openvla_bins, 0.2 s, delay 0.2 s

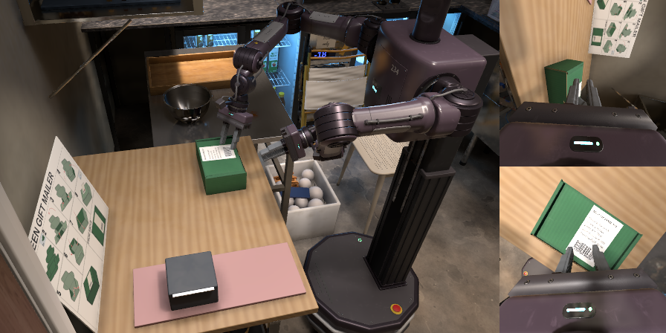R -73 -78 1386, -25 89 37, -79 -41 45, 36. L 49 -37 1294, -92 39 3, -31 -66 -68, 13. Base. Camera 955, 3 -76 -65

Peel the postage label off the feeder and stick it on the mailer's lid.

130 107 137 128 128 128 162 128 129 127 129 127 129 123 128 128 128
